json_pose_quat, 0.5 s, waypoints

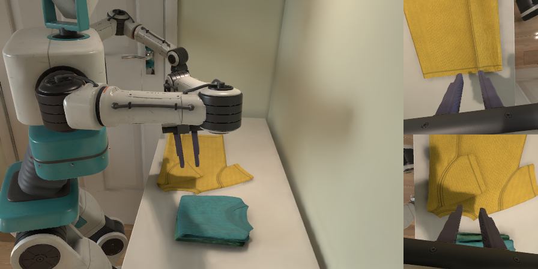R 375 -78 81, 13 -6 -99, 92 -36 14, 36. L 464 239 74, 13 -5 -99, -93 35 -14, 33. Base. Camera 88 -909 630, 32 83 -45, 94 -34 5
{"right": {"position": [0.375, -0.078, 0.081], "rotation": [0.061, 0.824, 0.562, 0.038], "gripper": 0.036}, "left": {"position": [0.464, 0.239, 0.074], "rotation": [0.041, -0.566, 0.821, -0.059], "gripper": 0.033}, "base": [0.000, 0.000, 0.000]}

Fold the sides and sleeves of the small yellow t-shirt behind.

{"right": {"position": [0.527, -0.096, 0.073], "rotation": [0.013, 0.827, 0.562, 0.007]}, "left": {"position": [0.560, 0.201, 0.067], "rotation": [0.010, -0.567, 0.823, -0.011]}}
